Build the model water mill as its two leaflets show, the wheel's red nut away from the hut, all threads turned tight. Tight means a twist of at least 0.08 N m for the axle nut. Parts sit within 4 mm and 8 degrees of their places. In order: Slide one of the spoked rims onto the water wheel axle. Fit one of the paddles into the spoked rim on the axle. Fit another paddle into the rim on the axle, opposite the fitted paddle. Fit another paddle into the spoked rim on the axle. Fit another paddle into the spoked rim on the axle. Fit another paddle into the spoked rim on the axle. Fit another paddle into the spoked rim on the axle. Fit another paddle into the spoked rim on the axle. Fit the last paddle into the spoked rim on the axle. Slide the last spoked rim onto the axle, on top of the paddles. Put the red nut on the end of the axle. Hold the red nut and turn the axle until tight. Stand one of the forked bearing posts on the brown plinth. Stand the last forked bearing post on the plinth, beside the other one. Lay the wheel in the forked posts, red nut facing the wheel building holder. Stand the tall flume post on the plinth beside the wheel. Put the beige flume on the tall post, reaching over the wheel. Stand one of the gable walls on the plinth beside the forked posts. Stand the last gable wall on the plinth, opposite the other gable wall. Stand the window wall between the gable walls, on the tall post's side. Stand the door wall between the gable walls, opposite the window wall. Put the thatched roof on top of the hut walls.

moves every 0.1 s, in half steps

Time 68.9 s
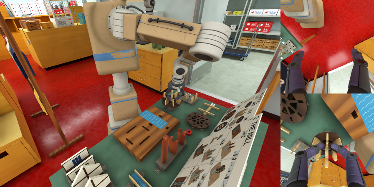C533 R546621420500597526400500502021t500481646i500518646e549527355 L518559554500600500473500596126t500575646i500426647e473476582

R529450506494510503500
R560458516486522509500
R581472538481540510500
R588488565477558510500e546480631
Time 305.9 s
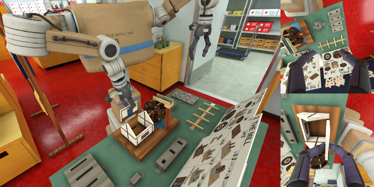C533 R483604380516597516430500571002t500490645i500508646e428515347 L573559424500600500587500549066t500542646i500459646e589476474

hold
R496498500
hold
hold
R498506504498500504500
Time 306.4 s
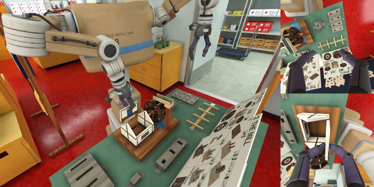C533 R483605380516597516430500571002t500490645i500508646e428515346 L573559424500600500587500549066t500542646i500459646e589476474

R498514504495500504500
R498518504
R498516504
R500510504
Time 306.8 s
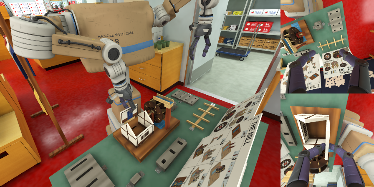C533 R483608380514598514430500571002t500490645i500508646e430517347 L573559424500600500587500549066t500542646i500459646e589476474

R502506505
R500508504
R497512501
R495522497504500497500
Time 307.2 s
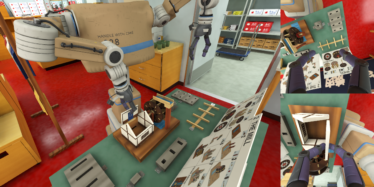C533 R484611381514598514429500571002t500490645i500508646e431519348 L573559424500600500587500549066t500542646i500459646e589476474

R491530495505500494500
R493536496505500494500
R496538498
R497538501
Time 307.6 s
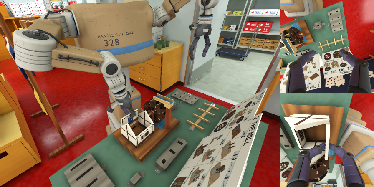C533 R483618380517597518429499571002t500490645i500508646e428525347 L573559424500600500587500549066t500542646i500459646e589476474

R496532503
R497518501
R497506501
R497500501
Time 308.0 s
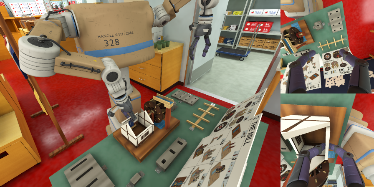C533 R483623380517597518429500571002t500490645i500508646e428528347 L573559424500600500587500549066t500542646i500459646e589476474

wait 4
R497498501
hold
Rt500514493i500480490
hold
hold
R498500499
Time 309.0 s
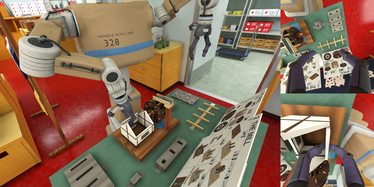C533 R483623380517597517429500571002t500490645i500509646e428529347 L573559424500600500587500549066t500542646i500459646e589476474

R496502498
R497502501
R497502501
R498502504
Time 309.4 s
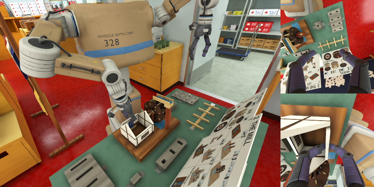C533 R483624380517597517429500571002t500490645i500509646e428529348 L573559424500600500587500549066t500542646i500459646e589476474

R500502504
R503500506
R502500505
R499500502501500498500
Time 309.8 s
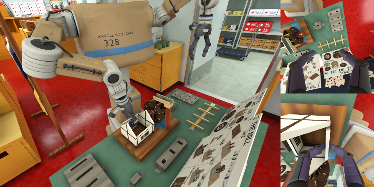C533 R484625381517597517429500571002t500490645i500509646e429530348 L573559424500600500587500549066t500542646i500459646e589476474

R496502500502500496500
R491502495505500496500
R490502493505500496500
R493502496
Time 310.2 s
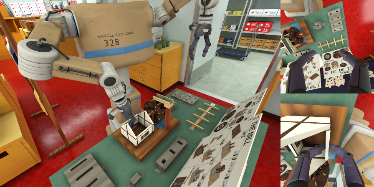C533 R483626380519596520429500571002t500490645i500509646e426531347 L573559424500600500587500549066t500542646i500459646e589476474

R496504500501500498500
hold
hold
hold
